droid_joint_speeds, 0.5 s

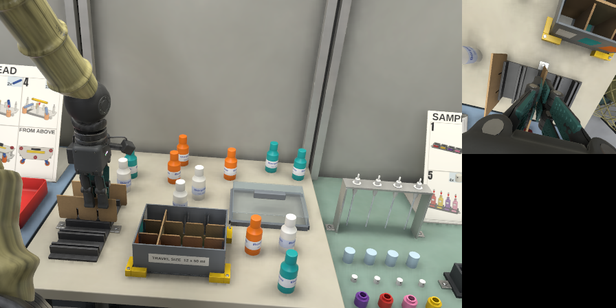R joints 141 -7 -21 117 36 -33 69, 642 -352 81, -1 0 -100, -92 38 0, 2. Torso joints 593. Camera -192 -316 639, 81 -34 -47, -35 -93 7

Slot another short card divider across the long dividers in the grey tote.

[0.27, -0.04, -0.10, -0.01, -0.20, -0.27, -0.11, 1.00, -0.001]
